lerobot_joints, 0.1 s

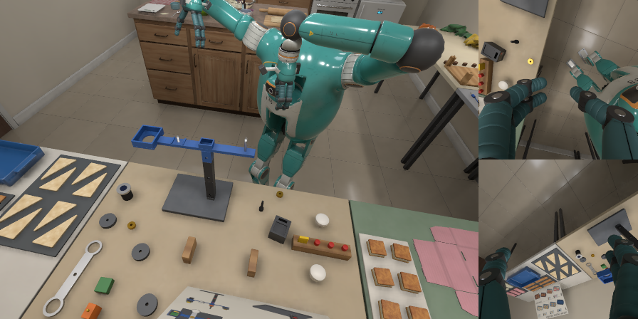R joints 115 100 -62 116 117 -107 -36, 329 -334 454, 27 -2 -96, 9 100 0, 126, tips 0 -75 146, 12 74 147, -12 74 147. L joints 127 62 -84 117 126 -87 125, 321 98 360, 0 0 -100, -69 -72 0, 31, tips 0 25 145, 12 -23 147, -12 -23 147. Torso joints 486. Base. Camera 944 428 805, -54 -42 -73, -65 76 4
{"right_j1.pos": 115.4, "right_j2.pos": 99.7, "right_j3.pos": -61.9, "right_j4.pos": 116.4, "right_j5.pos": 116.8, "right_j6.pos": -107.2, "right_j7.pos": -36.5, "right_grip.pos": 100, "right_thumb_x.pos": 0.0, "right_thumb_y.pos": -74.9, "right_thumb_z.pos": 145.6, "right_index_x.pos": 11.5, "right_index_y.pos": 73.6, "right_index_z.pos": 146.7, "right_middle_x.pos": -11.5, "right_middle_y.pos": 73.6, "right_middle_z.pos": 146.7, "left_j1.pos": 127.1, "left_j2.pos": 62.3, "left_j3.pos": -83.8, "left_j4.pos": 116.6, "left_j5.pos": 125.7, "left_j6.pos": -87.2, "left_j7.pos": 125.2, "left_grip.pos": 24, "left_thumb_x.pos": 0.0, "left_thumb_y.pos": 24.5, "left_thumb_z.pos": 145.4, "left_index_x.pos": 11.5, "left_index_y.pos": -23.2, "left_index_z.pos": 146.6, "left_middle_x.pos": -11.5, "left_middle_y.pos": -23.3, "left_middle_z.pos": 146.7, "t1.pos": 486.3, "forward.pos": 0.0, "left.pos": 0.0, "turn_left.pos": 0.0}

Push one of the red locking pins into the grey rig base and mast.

{"right_j1.pos": 115.5, "right_j2.pos": 99.7, "right_j3.pos": -61.9, "right_j4.pos": 116.4, "right_j5.pos": 116.8, "right_j6.pos": -107.3, "right_j7.pos": -36.4, "right_grip.pos": 100, "right_thumb_x.pos": 0.0, "right_thumb_y.pos": -74.9, "right_thumb_z.pos": 145.6, "right_index_x.pos": 11.5, "right_index_y.pos": 73.6, "right_index_z.pos": 146.8, "right_middle_x.pos": -11.5, "right_middle_y.pos": 73.6, "right_middle_z.pos": 146.8, "left_j1.pos": 122.8, "left_j2.pos": 68.0, "left_j3.pos": -85.5, "left_j4.pos": 119.0, "left_j5.pos": 121.6, "left_j6.pos": -86.5, "left_j7.pos": 121.7, "left_grip.pos": 19, "left_thumb_x.pos": 0.0, "left_thumb_y.pos": 20.7, "left_thumb_z.pos": 144.9, "left_index_x.pos": 11.5, "left_index_y.pos": -20.2, "left_index_z.pos": 146.4, "left_middle_x.pos": -11.5, "left_middle_y.pos": -19.4, "left_middle_z.pos": 146.2, "t1.pos": 486.2, "forward.pos": 0.0, "left.pos": 0.0, "turn_left.pos": 0.0}
